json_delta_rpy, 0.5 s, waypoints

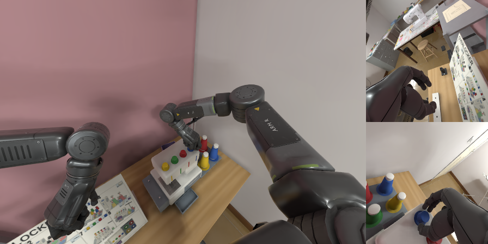R 447 -206 271, 0 0 -100, -67 -74 0, 33, tips 15 22 124, 24 70 126, 7 71 125, -10 41 66, -21 39 60. L 253 190 383, 0 0 -100, 66 -75 0, 35, tips 16 -22 124, 24 -71 126, 6 -72 125, -10 -40 66, -22 -40 59. Base. Camera 73 -28 781, 72 -26 -64, -33 -94 0

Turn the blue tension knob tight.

{"right": {"position": {"x": 0.2, "y": -0.2, "z": -2.2}, "rotation": {"roll": -0.1, "pitch": 0.0, "yaw": -22.0}, "grip": 0.04, "thumb": {"thumb_x": 3.9, "thumb_y": 38.5, "thumb_z": -14.3}, "index": {"index_x": -2.1, "index_y": -22.3, "index_z": -6.7}, "middle": {"middle_x": -0.9, "middle_y": -20.3, "middle_z": -7.3}, "ring": {"ring_x": 0.0, "ring_y": 0.0, "ring_z": -3.0}, "little": {"little_x": 0.0, "little_y": 0.0, "little_z": -3.0}}, "left": {"position": {"x": 0.2, "y": 0.1, "z": 0.0}, "rotation": {"roll": 0.0, "pitch": 0.0, "yaw": 0.1}, "thumb": {"thumb_x": 0.1, "thumb_y": -0.1, "thumb_z": 0.0}, "index": {"index_x": 0.1, "index_y": 0.8, "index_z": 0.0}, "middle": {"middle_x": -0.2, "middle_y": 0.2, "middle_z": 0.0}, "ring": {"ring_x": -0.1, "ring_y": 0.1, "ring_z": -0.3}, "little": {"little_x": 0.6, "little_y": -0.1, "little_z": -0.6}}}
